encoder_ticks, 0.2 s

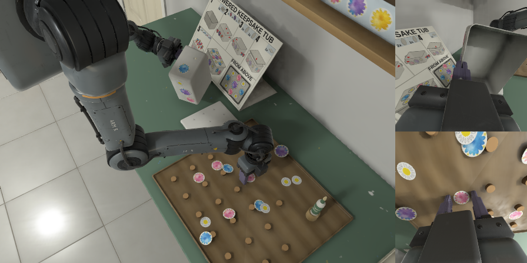R joints -5 -5 25 88 16 -81 58, 349 -398 17, 0 0 -100, -99 16 0, 48. L joints 27 36 -73 76 0 41 19, 459 25 177, 29 -96 -1, -92 -28 -28, 2. Torso joints 607. Base. Camera -89 -654 923, 38 45 -81, 76 -66 -1
1996,1993,2335,3047,2230,1123,2703,48,2350,2453,1219,2907,2045,2514,2265,2,607,0,0,2048

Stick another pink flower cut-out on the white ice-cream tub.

1995,1992,2335,3045,2230,1127,2703,35,2350,2454,1220,2908,2045,2514,2266,0,607,0,0,2048
